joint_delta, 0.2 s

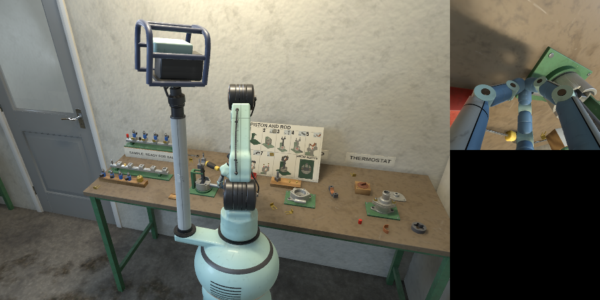R joints -14 24 131 59 25 -132, 340 189 43, 0 39 -92, -1 92 39, 0, tips 0 -8 147, 7 3 147, -6 3 147. Torso joints 296. Base. Camera -926 -234 996, 83 26 -49, 28 -96 -3

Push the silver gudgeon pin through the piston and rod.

R501505498524512479500t500504498i495498497m505497497 B500500500
